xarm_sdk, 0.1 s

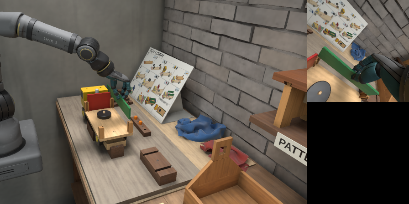R 472 -91 199, 3 2 -100, 99 -15 3, 1, tips 13 31 105, 21 44 106, 6 46 105. Camera 147 -914 576, 45 79 -41, 88 -47 6
arm.set_servo_cartesian([472.2, -91.4, 199.1, 178.4, -1.6, 81.5])
arm.set_gripper_position(15)
arm.move_thumb(12.6, 31.4, 104.7)
arm.move_index(21.1, 44.3, 105.9)
arm.move_middle(5.9, 46.4, 105.0)

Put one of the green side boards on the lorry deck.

arm.set_servo_cartesian([471.7, -91.0, 197.5, 178.4, -1.6, 81.5])
arm.set_gripper_position(0)
arm.move_thumb(15.9, 42.8, 100.7)
arm.move_index(19.2, 37.3, 103.9)
arm.move_middle(5.0, 42.6, 103.1)
